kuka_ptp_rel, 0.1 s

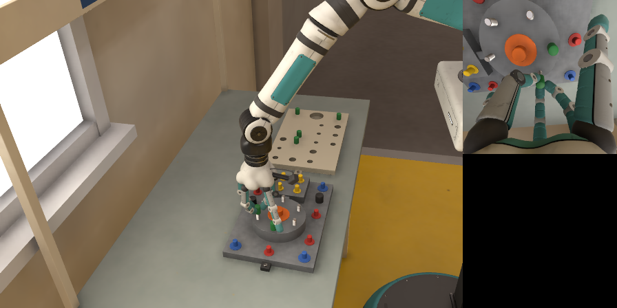R joints -20 56 88 -1 35 -1, 620 200 98, 3 0 -100, 93 36 3, 12, tips 0 -13 146, 102 -33 138, 9 12 146, -8 12 147, -93 -30 143. Torso joints 874. Base. Camera 439 1168 942, 20 -80 -56, -98 -19 -8

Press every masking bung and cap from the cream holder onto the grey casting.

PTP_REL {A1 0.01, A2 0.20, A3 -0.05, A4 0.00, A5 -0.15, A6 -0.01}
GRIP(0.0)
SET_thumb({thumb_x 0.0, thumb_y -1.5, thumb_z 1.7})
SET_middle({middle_x 0.4, middle_y 1.7, middle_z 1.0})
SET_little({little_x -2.1, little_y -0.5, little_z -1.0})
